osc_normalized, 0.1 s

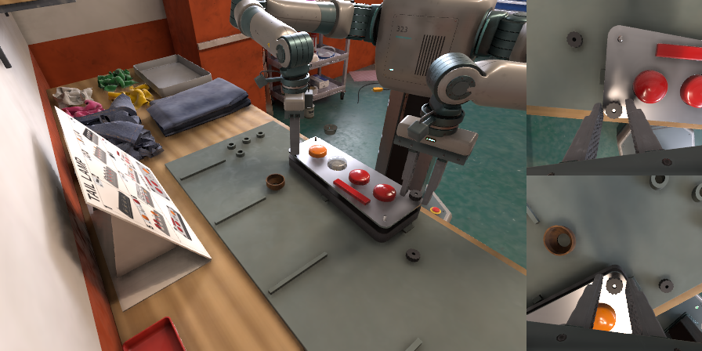R 619 -132 75, 0 0 -100, -83 -55 0, 36. L 630 200 76, 0 0 -100, -3 -100 0, 36. Base. Camera 1211 284 546, -58 -53 -62, -64 77 -7

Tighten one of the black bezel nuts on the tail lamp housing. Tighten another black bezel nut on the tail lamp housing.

[0.000, -0.002, 0.002, 0.000, 0.000, 0.339, 0.44, 0.000, 0.000, -0.003, 0.001, 0.000, 0.341, 0.44, 0.000, 0.000, 0.000]
